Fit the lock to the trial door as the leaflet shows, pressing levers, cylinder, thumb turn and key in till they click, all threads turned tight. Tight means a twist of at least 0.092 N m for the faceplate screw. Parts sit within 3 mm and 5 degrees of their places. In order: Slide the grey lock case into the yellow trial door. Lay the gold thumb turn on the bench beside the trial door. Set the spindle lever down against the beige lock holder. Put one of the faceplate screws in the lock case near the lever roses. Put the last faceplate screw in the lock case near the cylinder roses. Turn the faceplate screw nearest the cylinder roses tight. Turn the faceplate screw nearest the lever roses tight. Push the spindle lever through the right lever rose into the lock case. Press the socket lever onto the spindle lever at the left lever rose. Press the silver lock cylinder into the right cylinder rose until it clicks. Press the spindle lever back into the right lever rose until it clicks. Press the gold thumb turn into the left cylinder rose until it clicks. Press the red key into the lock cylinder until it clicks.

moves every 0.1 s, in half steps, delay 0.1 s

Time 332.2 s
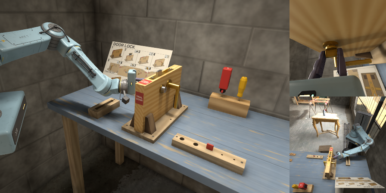C524 R508586449600499496501600500029e394540475

hold
hold
R500502498495498505500
R499502498490496506500
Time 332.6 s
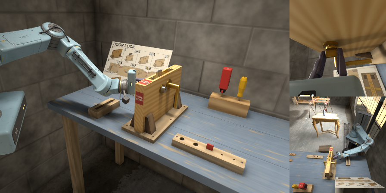C524 R508586449600499496501600500029e394540475

R499502498490494508500
R500502498492496506500
R500500498495498505500
hold
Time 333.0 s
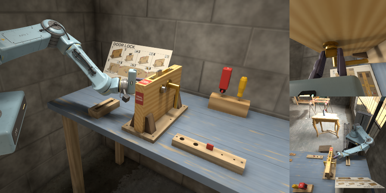C524 R508586449600504500496600492029e396536475

hold
hold
R507502496
R513500491
R517500490
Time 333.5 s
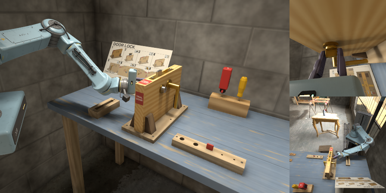C524 R508586449600504500496600492029e396536475

R522500487
R522502487
hold
hold
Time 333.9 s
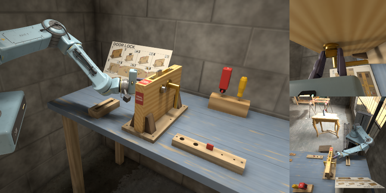C524 R509586448600504501497600492029e397536474

R512502493
R507502496
R500502500
R493502502
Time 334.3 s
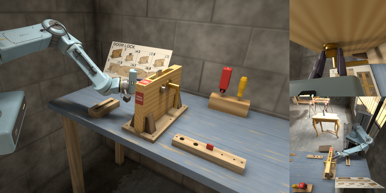C524 R509586448600504500496600492029e397536475

R493502502
R493502502
hold
hold
R498502501500500500510
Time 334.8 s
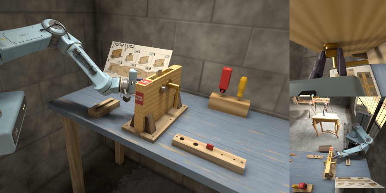C524 R509586448600504500496600492029e396536475

R500502500
R500502498
R499502498
R479502501
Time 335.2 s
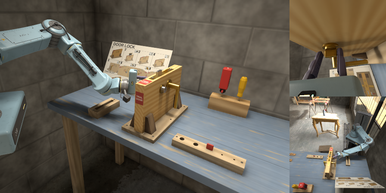C524 R508586448600504500496600492039e396537475

R458500504
R447498506
R453498505
R472498503500500502500
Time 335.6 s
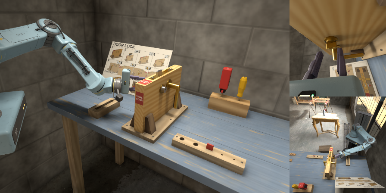C524 R499586449600504500496600492039e388536477

hold
hold
R500502500
hold
hold
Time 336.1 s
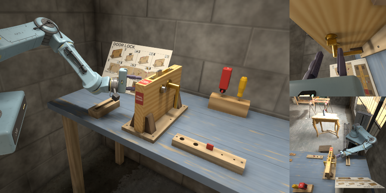C524 R498586449600505500495600492039e387535477

hold
R500498500
Re500498498
Re499498496
Re499500496
Re497500495
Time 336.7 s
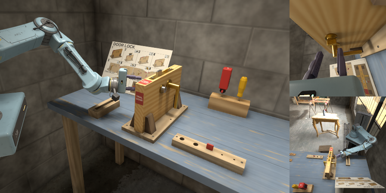C524 R498586449600505500495600492039e387535477

Re498500493
Re496502493
Re496502493
R500500500e496502493
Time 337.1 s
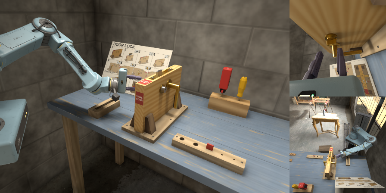C524 R498586449600505500495600492039e386535475

Re496502491
Re494504490
R500500500e494504492
Re498504493
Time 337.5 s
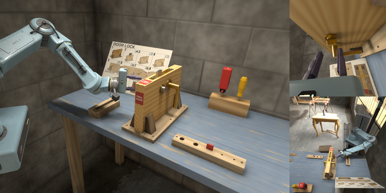C524 R498586449600505500495600492039e385536474

R500502500
Re499502498
hold
hold
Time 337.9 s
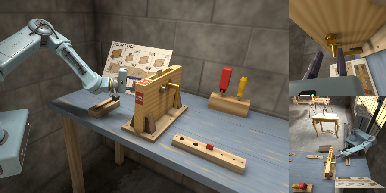C524 R498586449600505500495600492039e384536473

hold
hold
R502464499487492503500
R505426497476486506500
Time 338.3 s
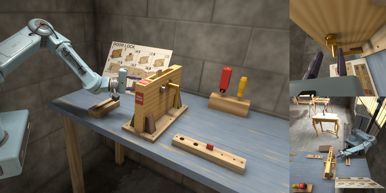C524 R498586449600505500495600492039e384536473

R509414490471482509500
R513426491471480509500
R518430484471480507500
R524434479472480505500
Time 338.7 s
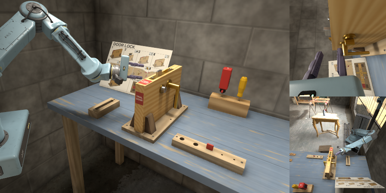C524 R499570448599511510492595471039e385517463

R529442476472480504500
R529448472472480504500
R532456471472478504500
R537460466472476504500
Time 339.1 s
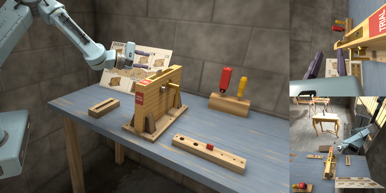C524 R505557443596518521495586450039e390502451

R540470462473478502500
R541474461473478500500
R543482457473476500500
R547488452473476500500
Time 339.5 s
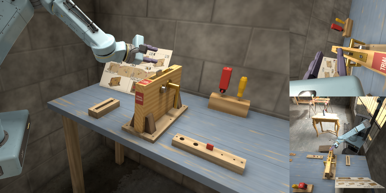C524 R514550435592525532503574432039e400495438

R549496452476476498500
R548502454476474498500
R549510450476474496500
R552516447476474496500
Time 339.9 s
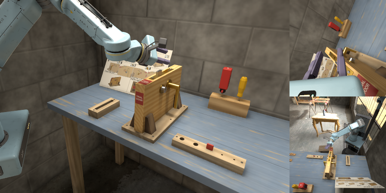C524 R526549423584532544520557420039e417496426

R552526449477474494500
R552532447477474494500
R552538447479474493500
R553546445479474493500
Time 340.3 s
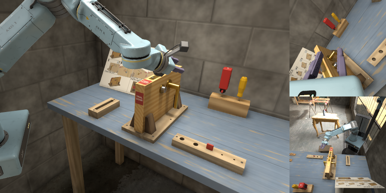C524 R535554413577537552535543417039e429502420

R552554447479472493500
R552560449480472491500e576572449
R552568449480472489500
R549576452482472489500
